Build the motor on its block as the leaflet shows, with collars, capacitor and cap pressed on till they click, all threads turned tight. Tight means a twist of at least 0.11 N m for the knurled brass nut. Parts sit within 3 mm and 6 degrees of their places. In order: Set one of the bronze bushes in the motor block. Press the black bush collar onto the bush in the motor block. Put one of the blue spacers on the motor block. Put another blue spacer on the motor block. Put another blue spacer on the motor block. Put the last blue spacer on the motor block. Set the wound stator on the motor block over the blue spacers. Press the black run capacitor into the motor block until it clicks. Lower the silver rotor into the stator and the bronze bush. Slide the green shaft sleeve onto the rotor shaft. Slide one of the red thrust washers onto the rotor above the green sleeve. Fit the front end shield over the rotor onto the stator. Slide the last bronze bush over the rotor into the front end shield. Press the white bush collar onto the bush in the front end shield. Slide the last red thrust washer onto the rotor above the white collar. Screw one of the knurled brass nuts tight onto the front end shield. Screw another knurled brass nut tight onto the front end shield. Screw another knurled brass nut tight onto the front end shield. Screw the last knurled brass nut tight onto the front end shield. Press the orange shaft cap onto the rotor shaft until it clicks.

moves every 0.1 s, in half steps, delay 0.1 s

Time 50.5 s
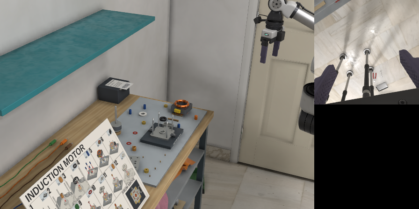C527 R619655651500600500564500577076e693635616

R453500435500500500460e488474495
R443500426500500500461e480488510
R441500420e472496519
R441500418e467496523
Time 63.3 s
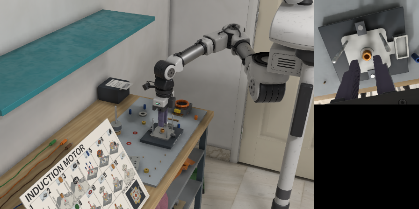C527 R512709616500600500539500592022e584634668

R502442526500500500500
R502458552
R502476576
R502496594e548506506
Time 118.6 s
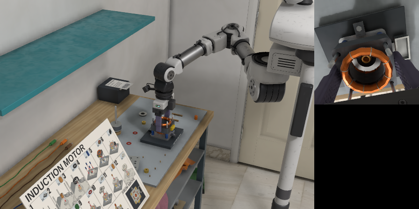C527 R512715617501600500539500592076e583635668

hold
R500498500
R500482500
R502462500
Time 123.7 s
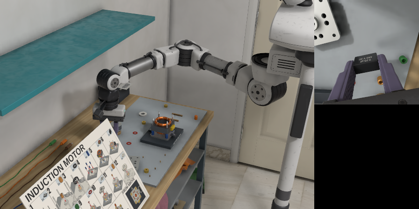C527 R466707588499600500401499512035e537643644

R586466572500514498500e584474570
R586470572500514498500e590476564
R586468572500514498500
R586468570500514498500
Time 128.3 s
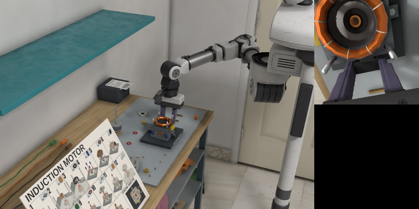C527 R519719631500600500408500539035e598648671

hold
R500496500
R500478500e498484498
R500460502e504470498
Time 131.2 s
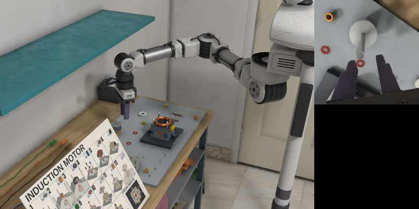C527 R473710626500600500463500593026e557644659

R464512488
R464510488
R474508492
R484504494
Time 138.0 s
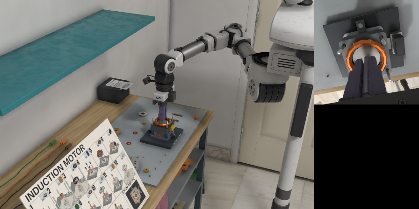C527 R512706617500600500539500592008e585636668

hold
hold
hold
R500494500
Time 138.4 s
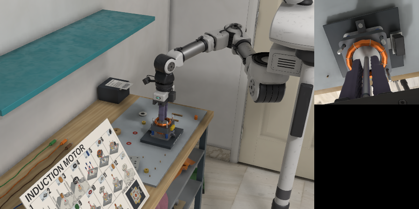C527 R512706617500600500539500592014e585636668

R500476500
R500456500
R502442500
R500436500e508468494
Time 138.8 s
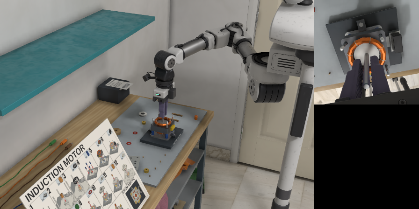C527 R512698616500600500539500592014e586632668

R500438500e506468492
R496448498500500500516e502472492
R490466496
R474484492
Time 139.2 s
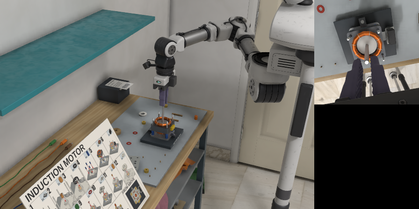C527 R511687616500600500539500592014e586626666

R454502488
R436518482
R422534476
R414548474
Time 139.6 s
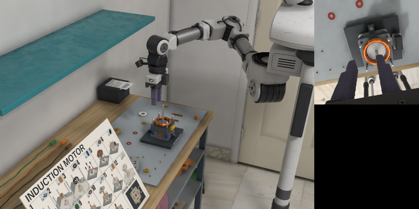C527 R501689613500600500539500592030e573629663

R410558474e412528472
R410560474e416530468
R410556474e416534462
R412552474e422536460
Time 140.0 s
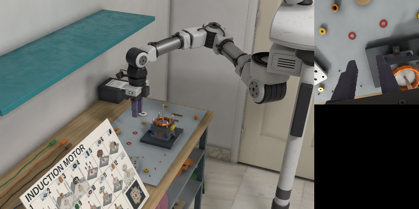C527 R482701608500600500539500592030e554635657

R412548474e426536456
R410546474e428534450
R410544474e430532444
R414540474e436532442
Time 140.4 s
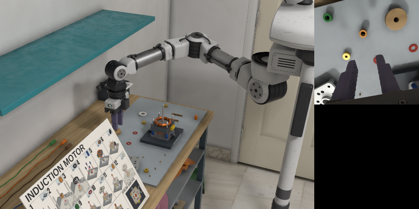C527 R463711602501600500539499592030e538643646

R422534478e444532444
R436530482e454528450
R456526488e472522466
R474520494e484516480
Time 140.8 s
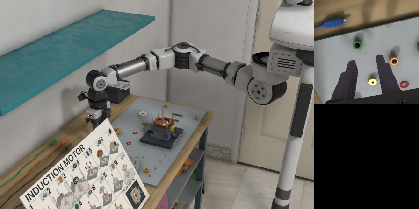C527 R448718598501600500539499592030e528649635

R488512498e492506490
R498508500
hold
hold
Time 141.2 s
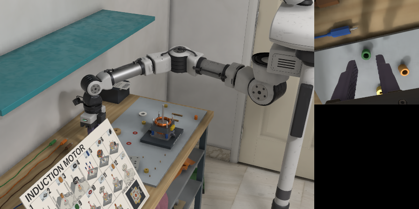C527 R446721597500600501539499592030e528650634

R496506502
R492516504
R494522504
R498522502
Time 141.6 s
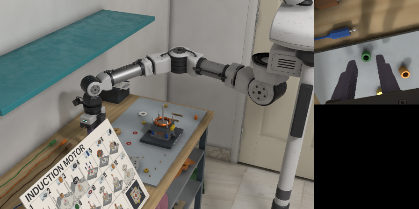C527 R445723598500600500539500592030e527651633

R498518500
R500512500
R500506500
hold
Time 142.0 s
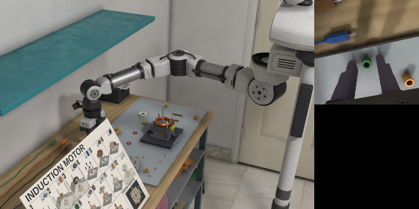C527 R445726598500600501539500592030e527653633

R500500500498500500481
hold
hold
hold
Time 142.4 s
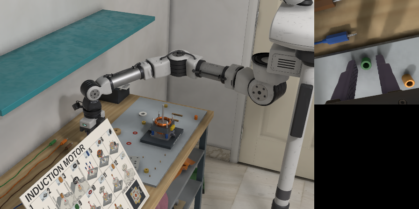C527 R445726598500600500539500592028e527653633

hold
hold
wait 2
R500490500
R502480500
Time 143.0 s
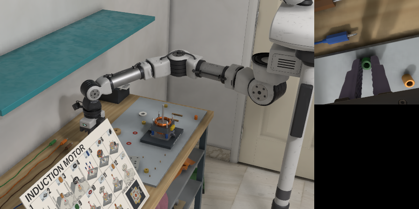C527 R445725598500600500539500592015e527653633

R510472502
R520470506e514474518
R538466512
R558462518
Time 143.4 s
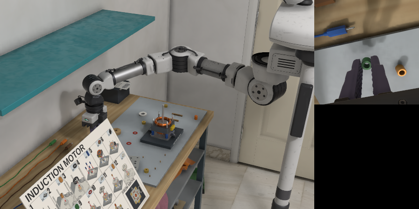C527 R449719599500600500539500592015e530648638

R574458524
R582454526
R588452526e566460554
R590450526e572456550
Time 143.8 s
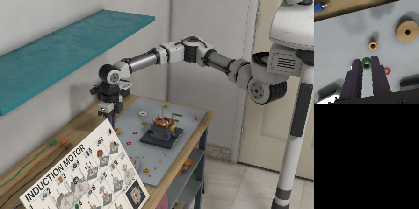C527 R469708605499600500539500592015e544641650

R588446528e576456546
R588444528
R588438528
R588434526500500498500
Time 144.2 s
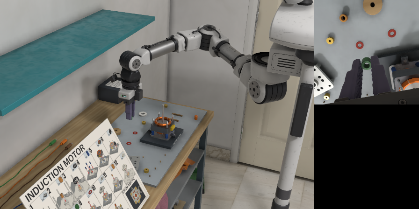C527 R485698610499600500539501592015e561633659

R586436526
R584444526e586466522
R578460526
R568478522
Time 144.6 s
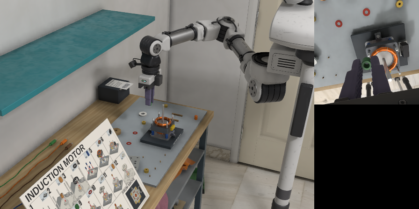C527 R503686615499600500539500592015e579626664

R548494514
R528502508
R512504504
R504504502
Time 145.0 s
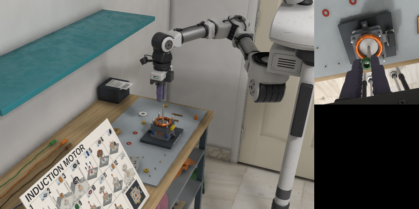C527 R510686617500600500539500592014e586627666

hold
R500502500
hold
hold
R508502496
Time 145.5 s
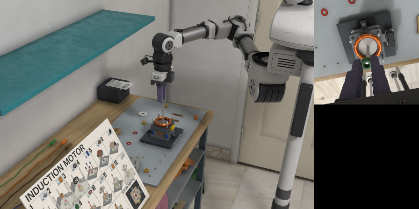C527 R510686617500600500539500592014e586627666

R514504494
R512508496
R504514498
R500516500
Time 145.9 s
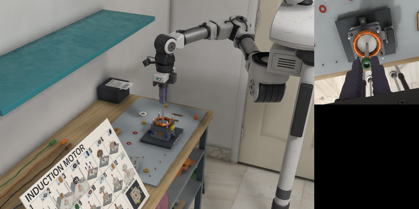C527 R512688616500600500539500592014e587628667

R500514500
hold
R500502500
hold
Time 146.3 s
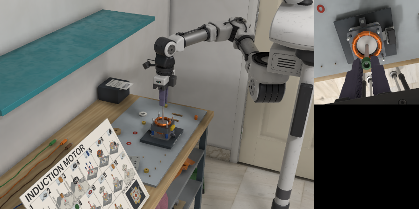C527 R512690616500600500539500592014e587629667

hold
R500518500e500500500
R500538500
R500558500
R498566500
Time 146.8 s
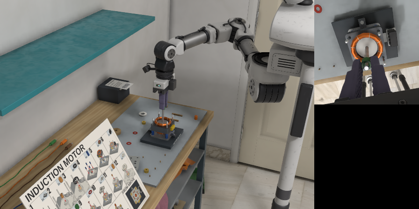C527 R512697617500600500539500592014e586631668

R500562500
R500552500e492518502
R500534500e494508500
R500518500e496508500
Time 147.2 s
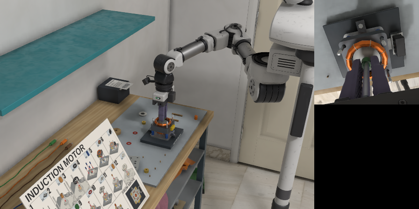C527 R512708617500600500539500592014e585636668

hold
hold
R500502500500500500510
R500502500500500500507
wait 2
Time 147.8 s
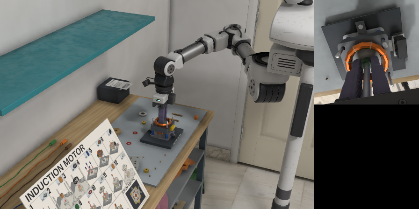C527 R512709617500600500539500592017e585636668

R500498500
R500478500500500500497
R500454500
R500436500
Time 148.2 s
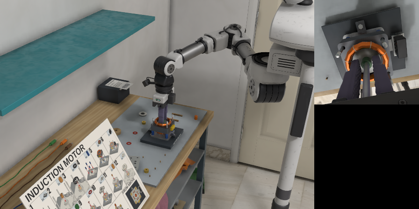C527 R512704617500600500539500592019e585635668

R500428500e508462492
R500428500e508460490
R500436502500500500515
R492456502
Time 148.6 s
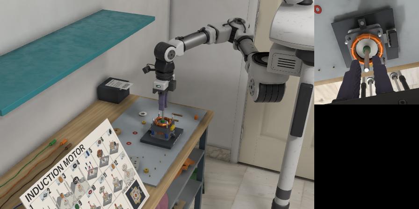C527 R512691617500600500539500592019e587627667

R480476506
R460496510
R442514514
R428534518e444516492
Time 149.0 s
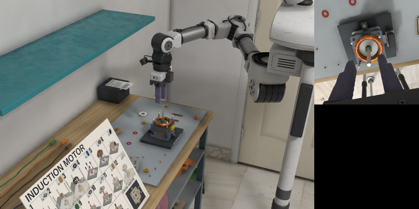C527 R506687618500600500539500592034e581628666

R420550520
R424562518
R434572516
R452576512e462538494
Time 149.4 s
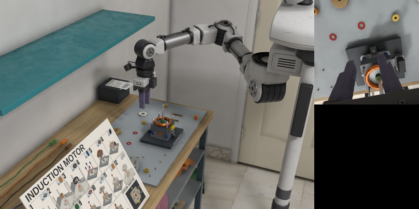C527 R490698622500600500539500592034e569635664

R470578508e474534496
R486574504
R496570502
R500560500
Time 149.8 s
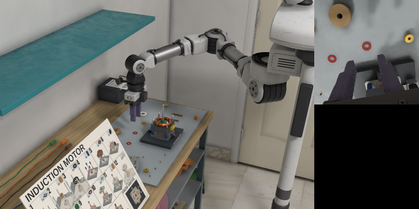C527 R485714624500600500539500592034e564643663

R500548500
R500530498
R500514498
hold
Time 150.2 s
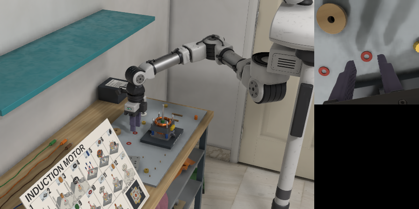C527 R485723624500600500539500592034e564647663

hold
R500514502
R498528502e494510498
R498528502e494510498
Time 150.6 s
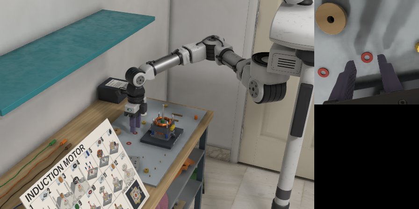C527 R485725624500600500539500592034e563649663

R500516500e496502498
Re500504500
hold
hold
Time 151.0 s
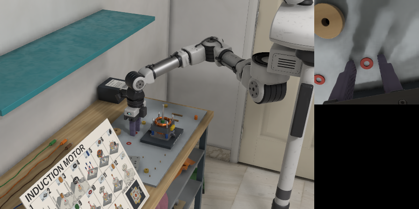C527 R484728624500600500538500592034e563649663

R500504500500500500481
hold
hold
hold
hold
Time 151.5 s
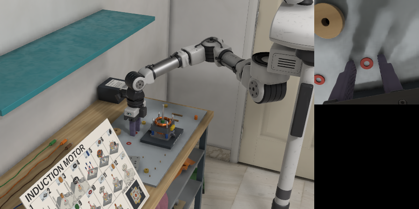C527 R484728624500600501538499592024e563649663

hold
hold
hold
R500480500498502500497
R500456500
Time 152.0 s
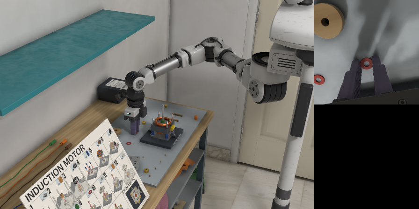C527 R484725624500600500539500592018e563649663

R500432502500500500500e508460500
R502422500e506456498
R510414498e514454500
R520412494e520452500
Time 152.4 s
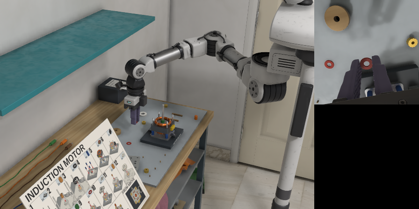C527 R485710624500600500539500592018e565640663

R536412492e534450504
R554414486e546452506
R568424484e556456508
R574438482e558466508
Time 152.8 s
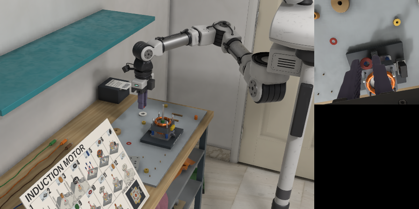C527 R495692621499600500539500592018e575630664

R572460482e556476508
R562480484e546484506
R544494488
R526502492
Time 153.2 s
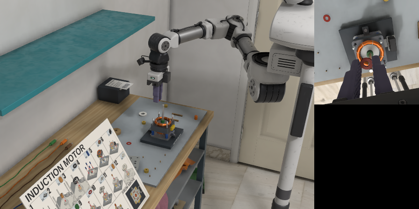C527 R508686618500600500539500592018e585626666

R512506496
R504506500
hold
R500502500
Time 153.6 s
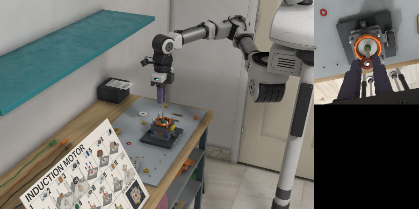C527 R510687617500600500539500592018e586626666

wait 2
R508502496
R514504494
R512510496
R504514498
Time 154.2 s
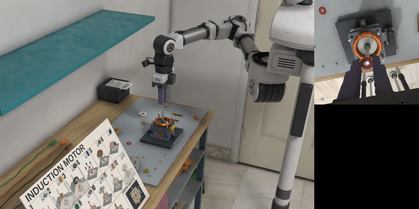C527 R512688616500600500539500592018e587627667

R500514500
R500514500
hold
hold
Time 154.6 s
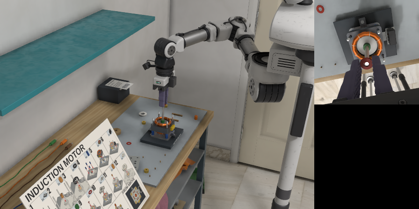C527 R512691616500600500539500592018e587628667

hold
R500516500
R500534500
R500548500e496518504
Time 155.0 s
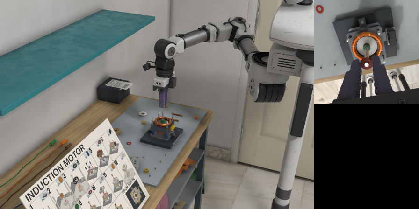C527 R512695616500600500539500592018e586630667

R500554500e492518502
R500552500
R500544500
R500530500
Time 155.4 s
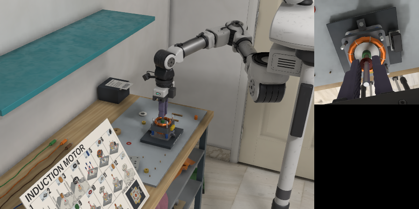C527 R512704616500600500539500592018e585634668

R500516500
R500506500
hold
hold
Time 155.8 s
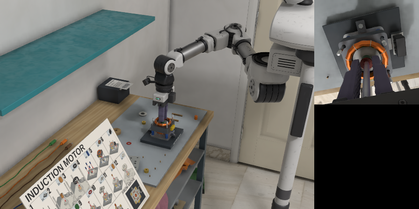C527 R512707616500600500539500592018e585636668

R500502500500500500510
R500502500500500500508
hold
hold
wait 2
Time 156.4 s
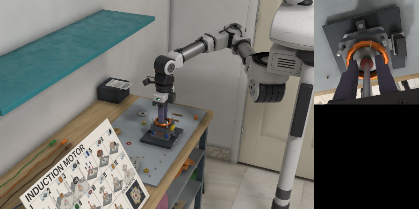C527 R512707616500600500539500592026e585636668

R500488500
R500468500
R500448502
R500436500e508464492
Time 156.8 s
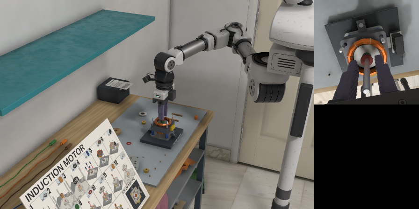C527 R512701616500600500539500592026e586633668

R500434500
R500436500
R498446496500498500540
R492462488500498500540
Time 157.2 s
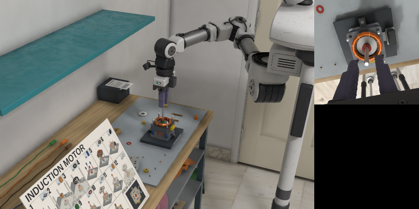C527 R512688616500600500538500592026e587627666

R484480472500496498540
R472494454500492498540e448484484
R464504438500488500540
R458514426500488500540
